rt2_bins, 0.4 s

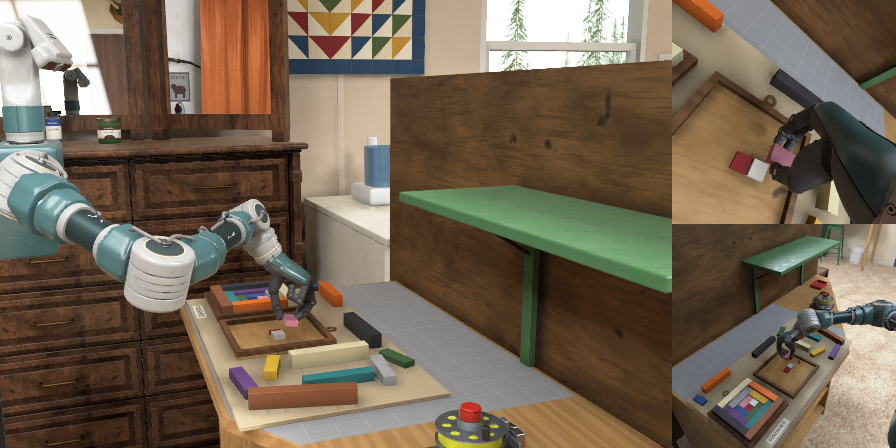R 540 -153 68, -11 0 -99, 99 -5 -11, 20, tips 14 29 124, 24 64 125, 7 64 125, -10 42 56, -22 42 51. Base. Camera 198 -1480 517, 31 93 -19, 95 -32 -1

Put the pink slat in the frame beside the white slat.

0 135 147 119 128 130 135 241 128 128 128 128 128 128 128 128 128 128 128 128 128 128 128 128 128 128
